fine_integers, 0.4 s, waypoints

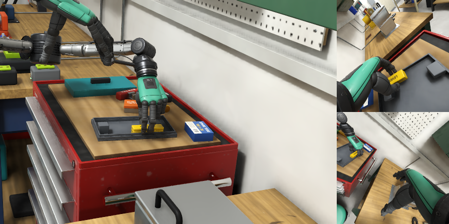R 328 -260 317, 0 0 -100, 100 0 0, 96, tips 15 -12 123, 21 106 124, 4 106 125, -13 107 122, -28 104 102. L 553 24 44, 0 -2 -100, -3 100 -2, 30, tips 15 -23 124, 24 -68 126, 7 -69 125, -11 -43 56, -22 -41 51. Base. Camera 223 -1207 570, 29 89 -35, 96 -28 8
32793,-26050,31679,-22202,-22216,5,9600,1497,-1203,12307,2111,10564,12424,396,10632,12533,-1254,10668,12163,-2814,10436,10223,55296,2366,4389,-439,31368,-337,3037,1525,-2322,12437,2407,-6838,12586,691,-6882,12530,-1052,-4305,5627,-2200,-4149,5103,0,0,0

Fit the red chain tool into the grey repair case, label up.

32787,-26045,31684,-22203,-22217,2,9600,1492,-1201,12307,2112,10562,12425,393,10631,12533,-1256,10666,12164,-2815,10434,10224,55317,2364,5099,-441,31369,-337,4332,1519,-1549,12437,2404,-7757,12585,593,-7820,12529,-1048,-4059,6379,-2115,-3881,5656,5,-14,-2
